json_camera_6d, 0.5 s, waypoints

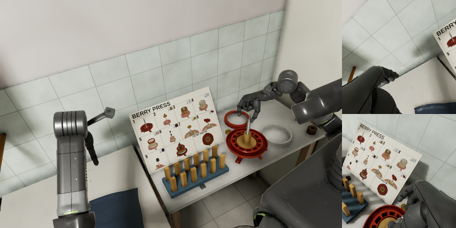R 323 11 1010, -16 89 43, -65 -42 63, 29, tips 15 16 125, 15 78 126, 7 44 74, -10 41 65, -21 39 58. L -267 121 771, 11 78 62, 54 48 -69, 96, tips 15 12 123, 21 -106 124, 4 -106 125, -13 -107 122, -28 -104 102. Base. Camera 883, -10 -78 -62
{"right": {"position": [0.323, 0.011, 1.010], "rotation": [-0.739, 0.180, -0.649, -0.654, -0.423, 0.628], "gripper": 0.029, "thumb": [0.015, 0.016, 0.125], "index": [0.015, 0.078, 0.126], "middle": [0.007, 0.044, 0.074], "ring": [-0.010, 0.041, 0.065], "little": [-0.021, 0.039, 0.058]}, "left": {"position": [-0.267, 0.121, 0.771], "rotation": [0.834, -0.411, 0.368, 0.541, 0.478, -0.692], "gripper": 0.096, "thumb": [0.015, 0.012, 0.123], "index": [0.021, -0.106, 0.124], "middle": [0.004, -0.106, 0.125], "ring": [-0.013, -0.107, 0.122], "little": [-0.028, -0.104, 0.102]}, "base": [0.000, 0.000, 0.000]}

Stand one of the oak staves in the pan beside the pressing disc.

{"right": {"position": [0.239, 0.063, 0.965], "rotation": [-0.847, 0.272, -0.456, -0.530, -0.477, 0.701], "gripper": 0.012, "thumb": [0.015, 0.028, 0.124], "index": [0.015, 0.065, 0.125], "middle": [0.006, 0.044, 0.074], "ring": [-0.010, 0.040, 0.065], "little": [-0.021, 0.039, 0.060]}, "left": {"position": [-0.282, 0.129, 0.765], "rotation": [0.834, -0.410, 0.369, 0.541, 0.479, -0.691], "gripper": 0.096, "thumb": [0.015, 0.012, 0.123], "index": [0.021, -0.106, 0.124], "middle": [0.004, -0.106, 0.125], "ring": [-0.013, -0.107, 0.122], "little": [-0.028, -0.104, 0.102]}, "base": [0.000, 0.000, 0.000]}
